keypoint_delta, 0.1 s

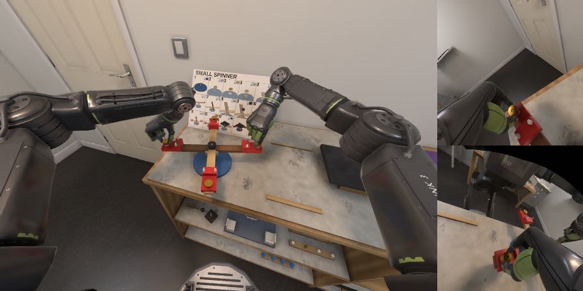R 152 371 409, -1 100 -1, -67 -1 -74, 9, tips 16 30 124, 15 63 125, 6 45 63, -10 42 56, -22 42 51. L -202 372 416, -2 100 0, 96 2 -27, 7, tips 15 -33 124, 15 -65 126, 7 -45 63, -10 -43 56, -22 -42 51. Base. Head 3 44. Camera 511, 0 69 72, 100 0 0

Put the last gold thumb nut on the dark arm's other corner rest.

R500502501494500493505500506t502523492i504477491m500500500r500500500l500500500 L500500500493499502506500498t501477491i504524491m500500500r500500500l500500500 B500500500
